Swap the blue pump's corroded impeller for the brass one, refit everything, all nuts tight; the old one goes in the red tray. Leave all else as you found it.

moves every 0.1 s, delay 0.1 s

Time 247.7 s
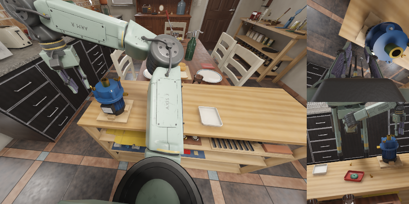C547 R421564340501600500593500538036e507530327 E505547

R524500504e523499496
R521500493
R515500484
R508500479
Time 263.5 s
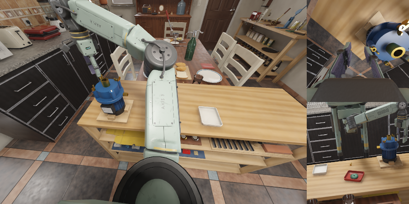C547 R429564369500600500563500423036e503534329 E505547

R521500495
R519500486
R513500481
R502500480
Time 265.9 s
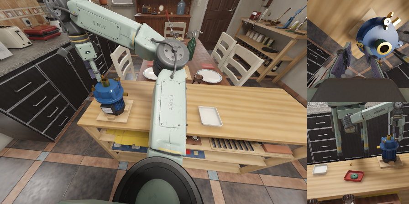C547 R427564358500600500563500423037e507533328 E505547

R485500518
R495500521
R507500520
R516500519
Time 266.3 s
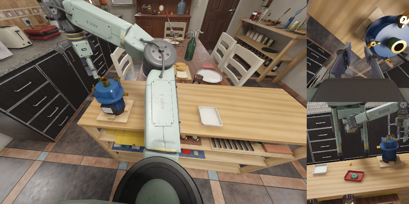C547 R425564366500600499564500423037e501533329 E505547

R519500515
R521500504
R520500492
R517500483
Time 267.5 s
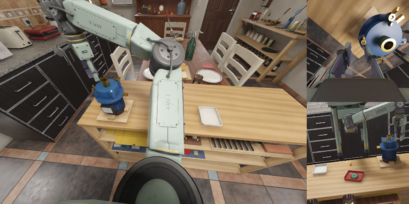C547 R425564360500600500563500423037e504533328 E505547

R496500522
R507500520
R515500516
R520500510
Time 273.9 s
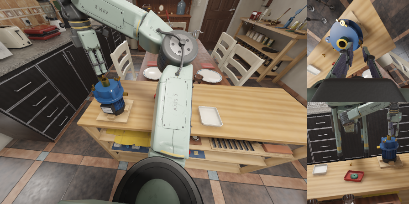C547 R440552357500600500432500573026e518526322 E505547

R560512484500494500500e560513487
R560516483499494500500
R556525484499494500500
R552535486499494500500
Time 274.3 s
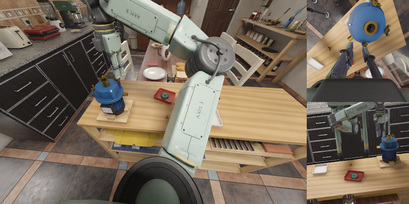C547 R464557350500600501426499567026e543533315 E505547

R549540487499494499500
R548543487499494499500e546520470
R547544487499494499500e544520466
R547544487499494500500e541515460
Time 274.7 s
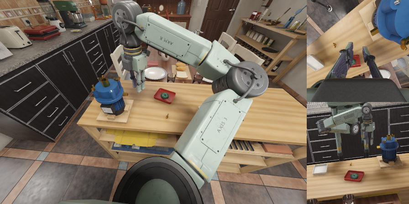C547 R485574344500600501420500560026e563543303 E505547

R546543487499494500500e537517459
R547543487500494500500e534516455
R544540488500494500500e528515457
R540537488500495500500e523517461
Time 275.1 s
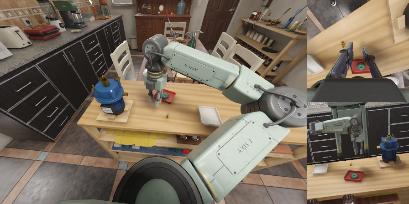C547 R504593339500600501415499553026e577550284 E505547

R532530490500496500500
R525523493500497499500
R513512497
R504504499
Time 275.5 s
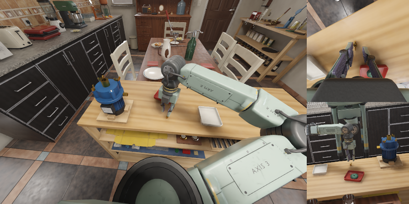C547 R517605335500600501412500548026e583556274 E505547

hold
hold
R500507500
R500514500499499500500
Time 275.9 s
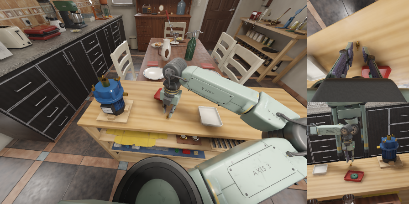C547 R517606335500600501412500548026e583557274 E505547

R500517500
R500515500
R500512500
R500507500
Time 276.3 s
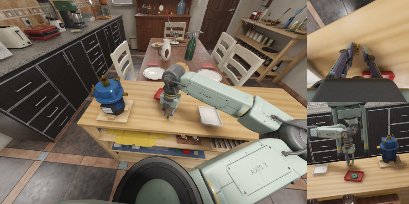C547 R517612335500600500412501548026e583560275 E505547

R500504500
R500501500
hold
R500499500500500500474
R500500500
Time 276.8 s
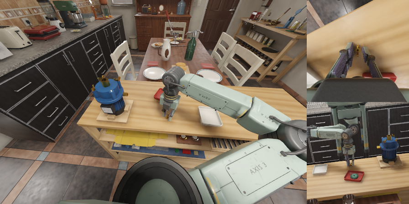C547 R517613335500600500412500548026e583560275 E505547

hold
hold
hold
hold
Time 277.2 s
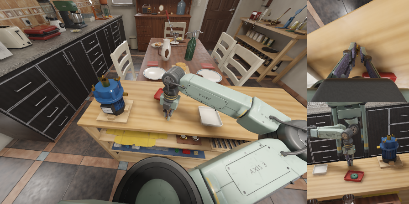C547 R517613335500600500412501548012e583560275 E505547

hold
hold
hold
hold
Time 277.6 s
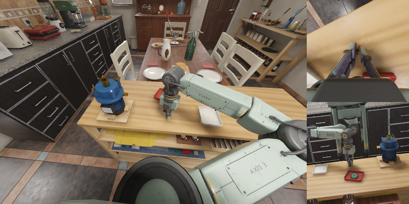C547 R517613335500600500412501548011e583560275 E505547

R500488500
R498476500500497500500
R489466500500485500500
R479464500500470501500e489480516
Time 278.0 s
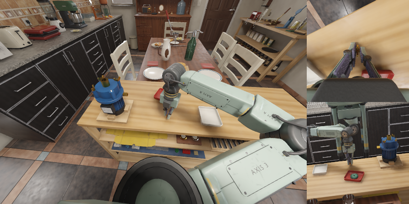C547 R516607335500600500410500544011e582556276 E505547

R471465501500457500500e486478522
R466468501500448500500e483486530
R463470501500445500500e481483530
R463471500499444501500e479484530
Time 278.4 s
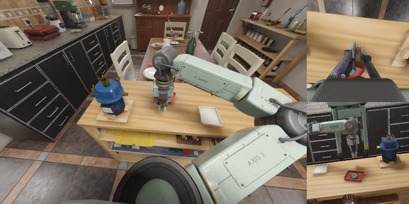C547 R506594335501600501400501491011e578550284 E505547

R463470500499444501500
R463471501500444501500e475488530
R463471501500444500500e472485529
R463470500500445500500e469492533
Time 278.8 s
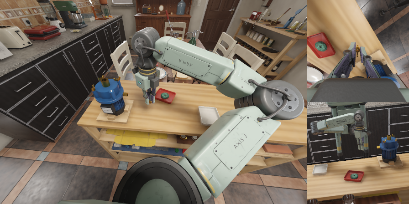C547 R490581336500600500438500421011e568544297 E505547

R464471501500446501500e469489528
R463471501500445501500e467488526
R463471500500444500500e464490526
R463474500500445500500e464488522
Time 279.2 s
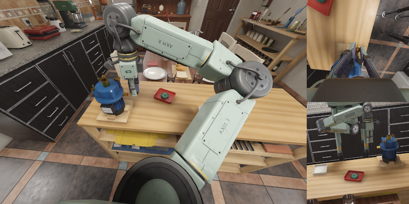C547 R473567336500600500525500403011e551538312 E505547

R462481501500447500500e462493523
R461489501500449501500e463496521
R467498501500458501500e472497514
R475502500500469500500e479499510
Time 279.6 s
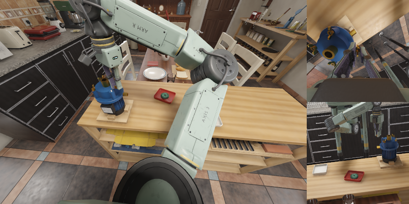C547 R457560336500600500585500447011e536535320 E505547

R487503500501484500500e489502506
hold
R500500500500499501500
hold
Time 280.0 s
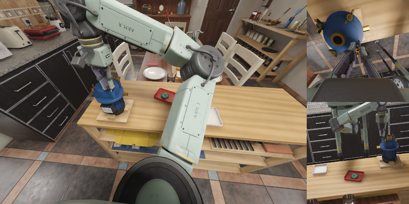C547 R452560337501600500594500465011e533535322 E505547

R500500500
R500501501
R500504500
R500507500
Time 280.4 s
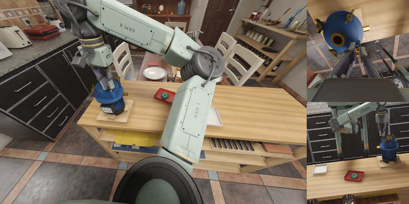C547 R452561337500600500594500466011e533536322 E505547

R500508500
R500508500
hold
hold
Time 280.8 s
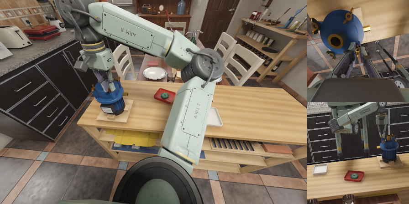C547 R452564337500600500594500466011e534537322 E505547

R500502500500521500500
R500502500500543500500
R500502500500552499500
R500502500500552499500e503486491
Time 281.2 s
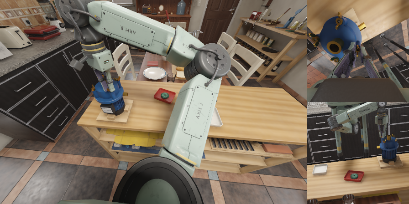C547 R452564337500600500568500426011e535531318 E505547

R500502500500553500500e502493495
R500502500500552500500e501498498
R500502500500553500500e500502501
R500502500500554500500e500500500
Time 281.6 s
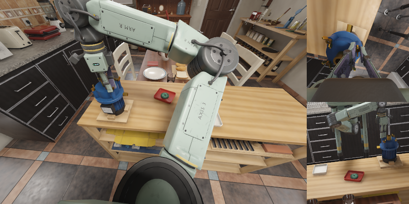C547 R452564336500600500498500400011e536529317 E505547

R500502500500553500500e500499499
R500502500500552499500e500500500
R500502500500553499500e500500500
R500502500500552500500e500500500
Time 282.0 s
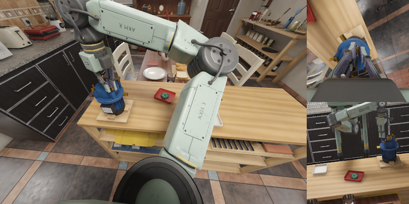C547 R451564336500600500436500423011e535529317 E505547

R500502500500553500500e500501501
R500502500500553500500e500501501
R500502500500552500500e500501501
R500502500500548500525e500499499
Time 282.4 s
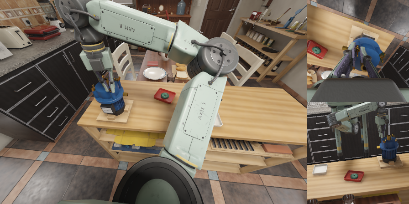C547 R451564337500600500400500498011e536529317 E505547

R500502500500532500500
hold
hold
hold
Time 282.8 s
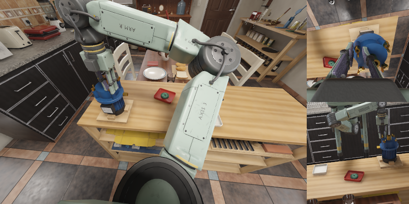C547 R451564337500600500403500526028e536528316 E505547

hold
hold
hold
R510498510e505506501
R521497517
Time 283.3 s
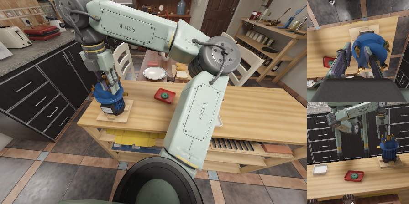C547 R453564338500600501403500526036e537529316 E505547

R526498511
R523500498
R516500487500500499500
R510500480
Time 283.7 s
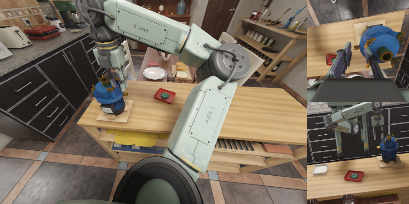C547 R462564339499600501403499526037e544531313 E505547

R501500477
R495500478
R487499483499500500500
R480500491
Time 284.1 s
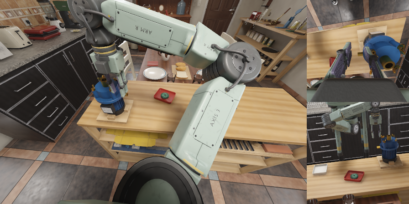C547 R460563330500600500403500526036e544529311 E505547

R477500500
R478500508
R486500516
R496500521e493505508
